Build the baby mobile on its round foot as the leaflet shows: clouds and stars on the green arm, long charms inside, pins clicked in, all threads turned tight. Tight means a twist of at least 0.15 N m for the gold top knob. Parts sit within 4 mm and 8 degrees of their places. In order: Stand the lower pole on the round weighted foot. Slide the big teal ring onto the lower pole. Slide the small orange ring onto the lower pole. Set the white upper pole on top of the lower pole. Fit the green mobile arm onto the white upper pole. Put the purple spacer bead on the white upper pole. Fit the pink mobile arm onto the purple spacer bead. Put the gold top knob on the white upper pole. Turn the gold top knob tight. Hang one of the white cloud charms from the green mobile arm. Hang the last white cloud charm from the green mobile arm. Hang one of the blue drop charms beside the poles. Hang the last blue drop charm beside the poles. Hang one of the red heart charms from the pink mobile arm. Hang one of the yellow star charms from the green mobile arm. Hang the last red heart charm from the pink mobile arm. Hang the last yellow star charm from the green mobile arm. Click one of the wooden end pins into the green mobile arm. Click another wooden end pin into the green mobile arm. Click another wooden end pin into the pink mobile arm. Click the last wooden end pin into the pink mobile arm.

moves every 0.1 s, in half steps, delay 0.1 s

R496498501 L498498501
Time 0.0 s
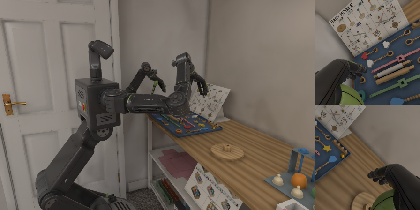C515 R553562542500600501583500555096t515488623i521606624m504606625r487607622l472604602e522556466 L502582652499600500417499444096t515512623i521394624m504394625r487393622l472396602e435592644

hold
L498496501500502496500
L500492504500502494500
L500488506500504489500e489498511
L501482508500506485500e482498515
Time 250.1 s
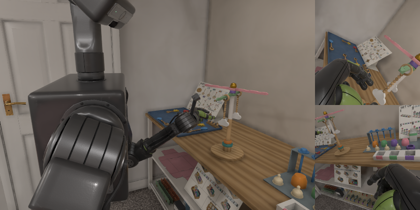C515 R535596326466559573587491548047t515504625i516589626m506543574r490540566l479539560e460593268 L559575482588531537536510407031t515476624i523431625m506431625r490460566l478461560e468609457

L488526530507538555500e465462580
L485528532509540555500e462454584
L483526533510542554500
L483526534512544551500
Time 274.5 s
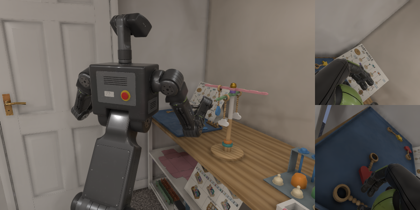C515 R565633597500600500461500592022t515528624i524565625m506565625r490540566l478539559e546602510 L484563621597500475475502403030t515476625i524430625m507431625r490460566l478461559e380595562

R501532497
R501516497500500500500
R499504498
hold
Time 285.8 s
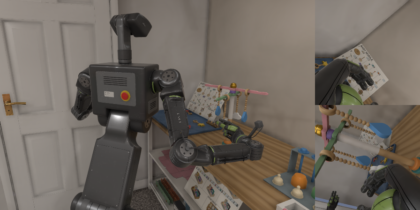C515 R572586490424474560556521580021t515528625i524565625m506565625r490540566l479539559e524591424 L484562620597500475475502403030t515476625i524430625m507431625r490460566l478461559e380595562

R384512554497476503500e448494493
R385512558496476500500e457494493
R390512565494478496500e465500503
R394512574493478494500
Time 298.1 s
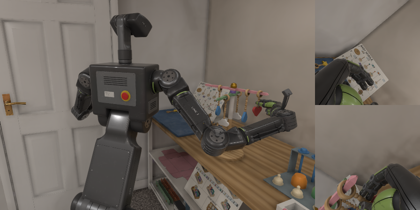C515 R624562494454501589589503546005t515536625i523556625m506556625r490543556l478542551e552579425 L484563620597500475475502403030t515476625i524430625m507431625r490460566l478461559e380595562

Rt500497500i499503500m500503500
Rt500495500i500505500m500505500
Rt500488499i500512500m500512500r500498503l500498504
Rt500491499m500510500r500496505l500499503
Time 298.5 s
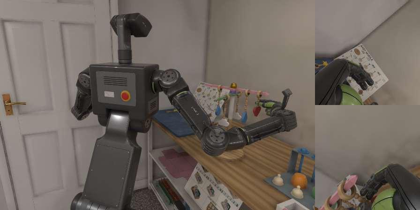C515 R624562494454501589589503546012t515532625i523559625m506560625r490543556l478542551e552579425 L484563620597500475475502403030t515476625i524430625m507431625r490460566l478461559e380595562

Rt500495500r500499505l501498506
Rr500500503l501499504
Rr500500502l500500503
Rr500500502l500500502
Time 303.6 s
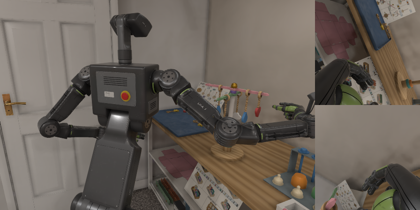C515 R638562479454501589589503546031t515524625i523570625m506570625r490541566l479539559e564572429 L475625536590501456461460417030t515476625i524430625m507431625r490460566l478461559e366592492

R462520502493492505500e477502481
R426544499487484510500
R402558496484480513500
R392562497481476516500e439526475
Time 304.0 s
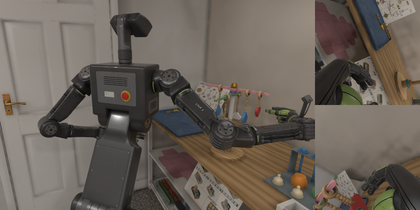C515 R628568478448504585585510552031t515524625i523570625m506570625r490541566l479539559e559573426 L475625536590501456460460417030t515476625i524430625m507431625r490460566l478461559e366592492

R389566501477474518500e441526480
R389566507477474518500e440516478
R387562514476476520500
R386558521475476523500
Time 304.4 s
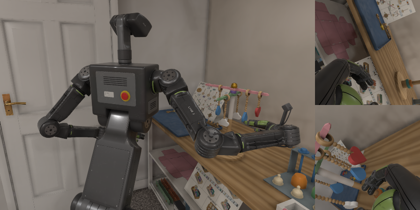C515 R603583478433509573572530563031t515524625i523570625m506570625r490541566l479539559e545578420 L475625536590501456461460417030t515476625i524430625m507431625r490460566l478461559e366592493

R383552531477476524500e443520492
R382548540479478523500e444524498
R385542552483480522500
R386536560486482520500
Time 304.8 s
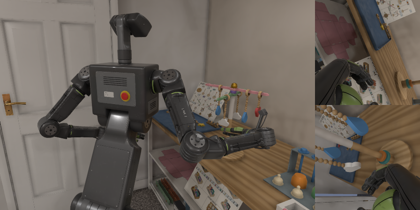C515 R577594484420506560554552566031t515524625i523570625m506570625r490541566l479539559e532581417 L475625536590501456461460417030t515476625i524430625m507431625r490460566l478461559e366592493

R386528566494486517500
R389522574499488513500
R393514583506490510500
R398508590512490508500
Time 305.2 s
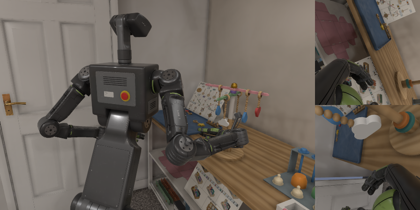C515 R553600498414498551540560569031t515524625i523570625m506570625r490541566l479539559e520584418 L475625536590501456461460417030t515476625i524430625m507431625r490460566l478461559e366592493

R404502596516492507500e468528523
R411496602519494503500e486520518
R416492604522496500500e496524523
R420488609523496499500e503534535
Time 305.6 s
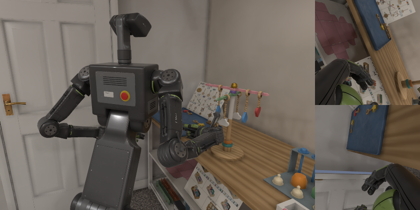C515 R532600519411488545533552579031t515524625i523570625m506570625r490541566l479539559e514590422 L475625536590501456461460417030t515476625i524430625m507431625r490460566l478461559e366592493

R424484613523496499500e514542546
R429480614521496498500e524544555
R431476615521496498500e519550570
R435476614523498498500e528548577
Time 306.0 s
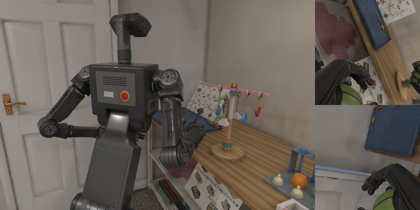C515 R516596542410481539529538588031t515524625i523570625m506570625r490541566l479539559e517599432 L475625536590501456461460417030t515476625i524430625m507431625r490460566l478461559e366592492

R446480598519498499500e524540572
R461484575512500497500
R478490543506500498500
R493498516502500499500
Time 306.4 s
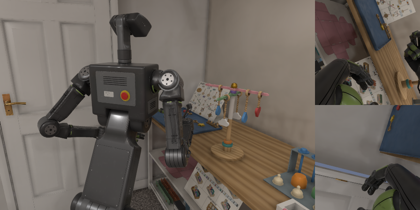C515 R505592561409477534528526592031t515524625i523570625m506570625r490541566l479539559e520608448 L475625536590501456461460417030t515476625i524430625m507431625r490460566l478461559e366592492

hold
hold
hold
hold
R503500503
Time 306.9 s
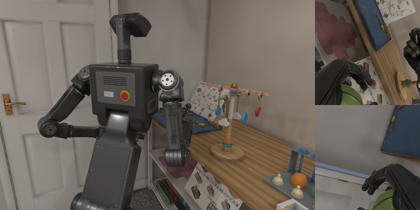C515 R505592561409477534528526592031t515524625i523570625m506570625r490541566l479539559e520608450 L475625536590501456460460417030t515476625i524430625m507431625r490460566l478461559e366592492

R503502503
R503502501
hold
hold
hold
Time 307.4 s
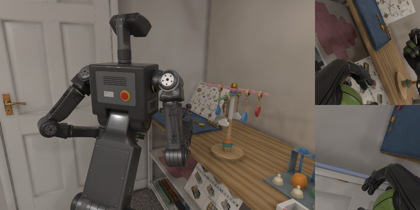C515 R505592561409477534528526592031t515524625i523570625m506570625r490541566l479539559e520608450 L475625536590501456460460417030t515476625i524430625m507431625r490460566l478461559e366592492

B503501503
B510503511
B521507524
B533511536
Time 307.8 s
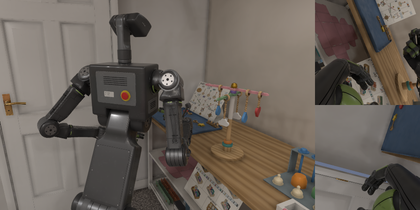C515 R504592564408477532526526593031t515524625i523570625m506570625r490541566l479539559e521608452 L474625538591501458462460416030t515476625i524430625m507431625r490460566l478461559e366592493

B543515547
B551518555
B556520562
L497498499 B559522565
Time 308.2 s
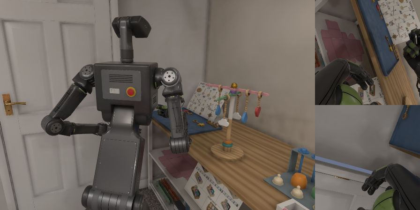C515 R493593592404477518512526596031t515524625i523570625m506570625r490541566l479539559e526609480 L468626562596501472475460412030t515476625i524430625m507431625r490460566l478461559e367593499

B561523567
B560522567
B557521563
B552519557
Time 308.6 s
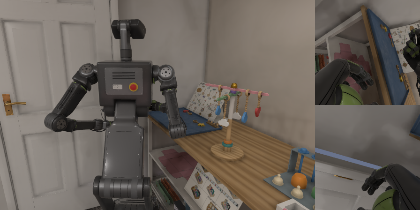C515 R472592624403477499492526596031t515524625i523570625m506570625r490541566l479539559e527608521 L453625590600501492494459409030t515476625i524430625m507431625r490460566l478461559e368592508

B544516549
B536512540
B526508529
B514504516
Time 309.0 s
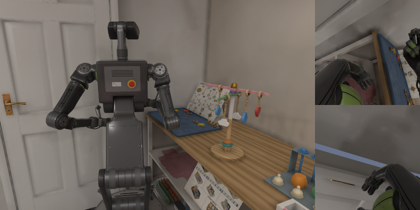C515 R453593644404477485479526594031t515524625i523570625m506570625r490541566l479539559e522608552 L439626607600501506506459409030t515476625i524430625m507431625r490460566l478461559e366592515

hold
hold
hold
hold
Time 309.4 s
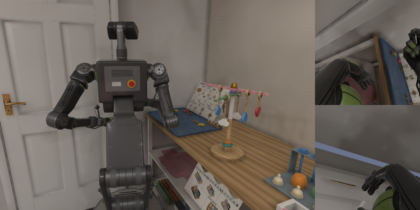C515 R451592645404477483477526594031t515524625i523570625m506570625r490541566l479539559e521608557 L438625608600501508508460409030t515476625i524430625m507431625r490460566l478461559e366592516

hold
R528506523511496483500t500504500i501496500m500496500
R560510539521494466500t501511498i500495499m500496499r500500499
R584512551527492453500t500503500i500497500m500497500r500499500
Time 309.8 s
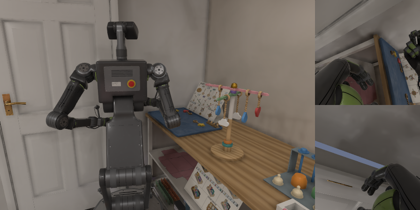C515 R455593648403486481478523595026t515526625i524567625m506567625r490541566l479539559e524608560 L438625608600501508508460409030t515476625i524430625m507431625r490460566l478461559e366592516

R595514557529490448500t501512497i499494499m500494499r500500499l500500499
R599514562530488445500t500498500i500501500m500501500r500499500l500499500
R598516563529488443500t500496501i500501501m500501501r500500501
R594518564528490444500i501502501m500502501r500500501l500500501
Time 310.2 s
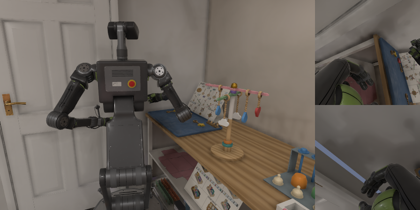C515 R476598660408529475477510597016t515533623i523564625m506565625r490540566l479539559e542603575 L438625609600501508508460409030t515476625i524430625m507431625r490460566l478461559e366592516

R594520564528490444500
R590520566526488445500
R587522569526490445500
R583526575524490446500
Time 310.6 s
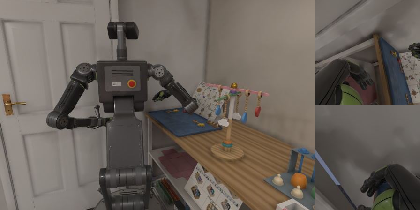C515 R498604675431568478471502596022t515528625i524565626m506565625r490540567l479539560e555592590 L438625609600501508508460409030t515476625i524430625m507431625r490460566l478461559e366592516

R577528577523488448500
R574528580523488450500
R571530582522490453500
R568530585520490453500
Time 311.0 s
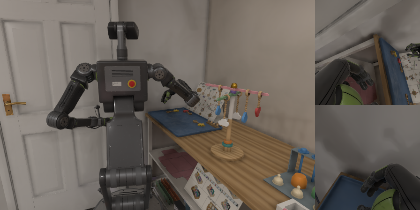C515 R517612692463592487463498593022t515528625i524565626m506565625r490540567l479539560e559584603 L438625609600501508508460409030t515476625i524430625m507431625r490460566l478461559e366592516

R564532587519490456500
R557540579517490461500
R545550566515492466500
R524556540509496479500
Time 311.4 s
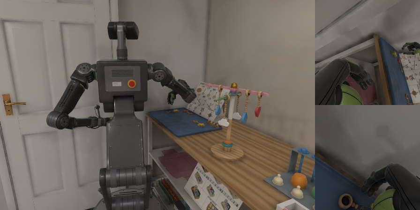C515 R532620710494600497455500589022t515528625i524565626m506565625r490540567l479539560e556581616 L438625609600501508508459409030t515476625i524430625m507431625r490460566l478461559e366592516

R505556513
R496536500
R495512498
R497500497502500499500
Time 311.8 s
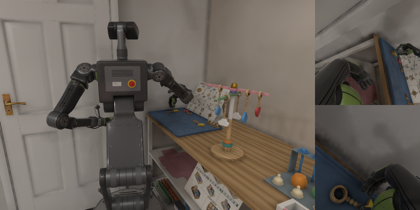C515 R535630714500600500454500589022t515528625i524565626m506565625r490540567l479539560e552583619 L438625609600501508508459409030t515476625i524430625m507431625r490460566l478461559e366592516

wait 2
R498496501
hold
R497506497
R496524495
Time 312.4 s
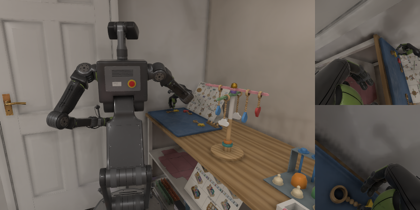C515 R535630714500600500454500589022t515528625i524565626m506565625r490540567l479539560e552583618 L438625609600501508508460409030t515476625i524430625m507431625r490460566l478461559e366592516

R498534494
R497534497
R497524499
R499510498
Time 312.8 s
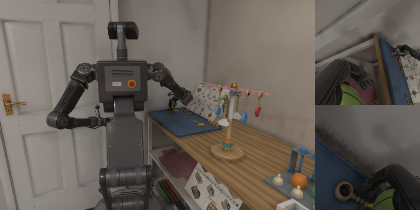C515 R535637713500600500454500589022t515528625i524565626m506565625r490540567l479539560e550585618 L438625609600501508508460409030t515476625i524430625m507431625r490460566l478461559e366592516

R499500498
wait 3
R497498499
R497496497
R496496495
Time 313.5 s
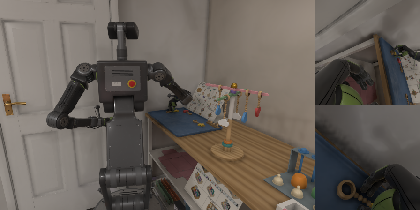C515 R535638713500600500454500589022t515528625i524565626m506565625r490540567l479539560e550586618 L438625609600501508508459409030t515476625i524430625m507431625r490460566l478461559e366592516

hold
hold
Rt500504500i500497500m500497500
Rt500507500i500494500m500495500
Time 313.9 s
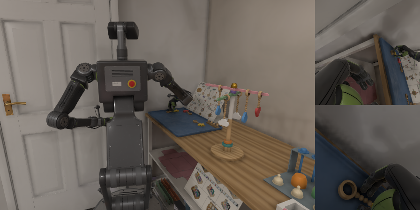C515 R534638712500600500454500589022t515528625i524565626m506565625r490540567l479539560e550586617 L438625609600501508508460409030t515476625i524430625m507431625r490460566l478461559e366592516

Ri500494500m500495500
Rt500506500i500494500m500495500
Rt500505500i500494500m500495500
Rt500505500i499493500m500495500
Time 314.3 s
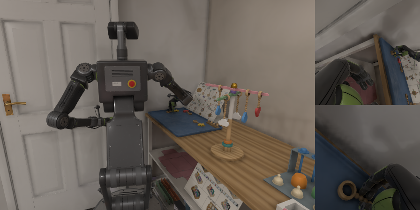C515 R534638712500600500454500589008t515536625i524558626m506559626r490540567l479539560e550586617 L438625609600501508508460409030t515476625i524430625m507431625r490460566l478461559e366592516

Rt500503499i499497499m500499499r500500499
Rt501508497i499496498m500498498r500500498l500500499
Rt501513495i499495497m500496497r500500497l501500497
Rt502513495i499494497m499494497r500500497
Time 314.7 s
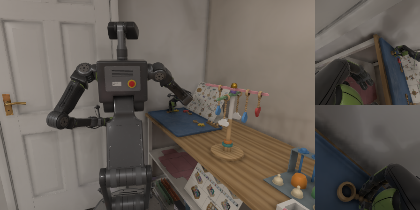C515 R534638712500600500454500589006t515536625i524556626m507558625r490540565l479539559e550586617 L438625609600501508508460409030t515476625i524430625m507431625r490460566l478461559e366592516

Rr500500497l501501497
Rr500500497
Rr500500497l500500498
Rm500495498r500500497l500500498
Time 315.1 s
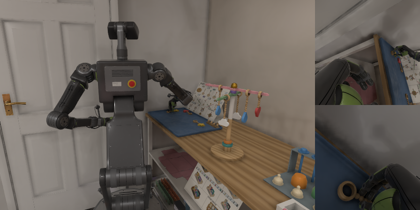C515 R534638712500600500454500589005t515537624i525556625m506558625r490540561l479540556e550586617 L438625609600501508508460409030t515476625i524430625m507431625r490460566l478461559e366592516

hold
R499496498r500501497l500501498
R499476498 L497524497488502496500
R497450499 L495558493473508491500
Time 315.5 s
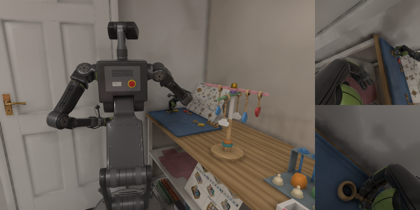C515 R534637712500600500454500589005t515537624i525556625m506558625r490541558l479540553e550586617 L438626609600501508508459409030t515476625i524430625m507431625r490460566l478461559e366592516

R485428489500502511500r499501499l500501498 L493586492458510486500
R467420470499506526500 L488602492448512484500
R447428448502512542500 L483610489446512483500
R430442431502516555500i498493498r500501499 L479610489445510481500
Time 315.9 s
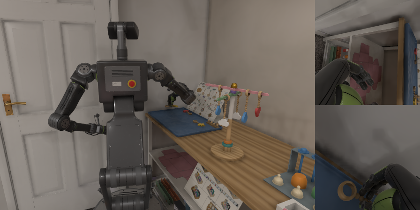C515 R529622708487599501457493590005t515537624i525556625m506558625r490542557l478541551e555583614 L437645607600491501495431428030t515476625i524430625m507431625r490460566l478461559e364597524

R424450422503516561500e502540411 L478608487446506478500
R424450420501516564500 L475606486446502478500
R427446419501516564500 L474600482446496476500
R429444418501516564500 L470594479447492475500
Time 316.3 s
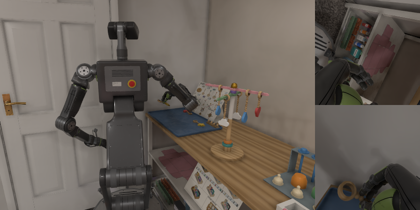C515 R512611692446584507476476594005t515537624i524557626m506558625r490542556l478541551e556590596 L432668604597475505479410461030t515476625i524430625m507431625r490460566l478461559e366605537

R437440417500518565500 L472576477457490478500
R446438416500518565500 L477556479466490483500
R457438418498516565500 L486532486477494492500
R469440422495516564500 L495512493
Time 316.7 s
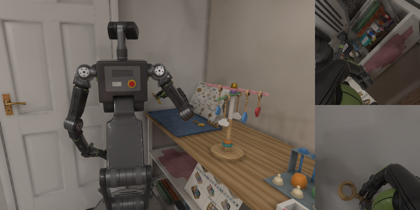C515 R498597674415550517502470595005t515537624i524557626m506558625r490542556l478541551e547600573 L427682601591464522466407487030t515476625i524430625m507431625r490460566l478461559e373610549

R485450435494516556500 L499502498498500501500
R494462451494512545500
R497478471496506527500
R498492490498502511500 L498500501
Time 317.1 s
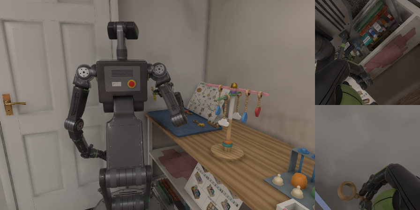C515 R494586661405517525521478595005t515537624i524557626m506558625r490542556l478541551e533603555 L426683600591464523466407488030t515476625i524430625m507431625r490460566l478461559e373611550

hold
hold
hold
hold
hold
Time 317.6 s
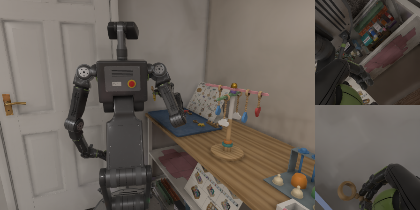C515 R494585661404515525522479595005t515537624i524557626m506558625r490542556l478541551e531603553 L426683600591464522466407489030t515476625i524430625m507431625r490460566l478461559e373611550

R499500503
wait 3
B500500498
B499500493
B499500486
B498501479
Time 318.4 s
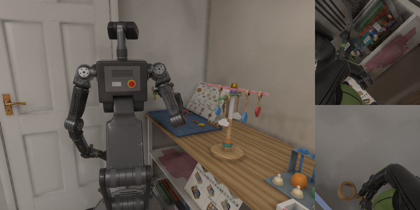C515 R495585661405515526523479595005t515537624i524557626m506558625r490542556l478541551e531603552 L427683600591464522466407489030t515476625i524430625m507431625r490460566l478461559e373611550

B498501472
B498501465
B497502459
B497502454
